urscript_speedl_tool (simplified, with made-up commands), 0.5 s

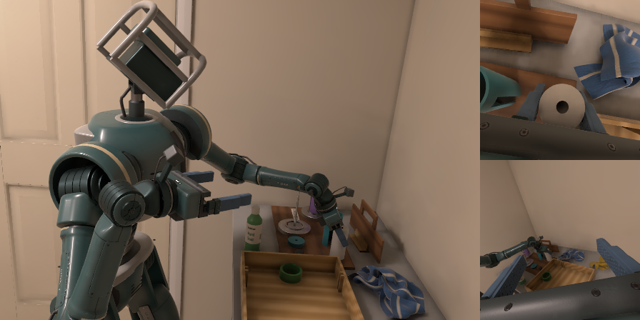R -2 350 833, 79 7 61, 61 1 -79, 110. L 389 727 1374, 52 86 0, -1 0 -100, 48. Base. Camera 1619, 2 33 94, 100 -7 0

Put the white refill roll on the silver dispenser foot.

right: speedl(in_tool([0.000, 0.000, 0.000, 0.00, 0.00, 0.00]), a=5)
right: rq_move(0)
left: speedl(in_tool([0.066, -0.068, -0.186, 0.00, 0.00, 0.00]), a=5)
left: rq_move(153)
set_base([0.000, 0.000, 0.000])
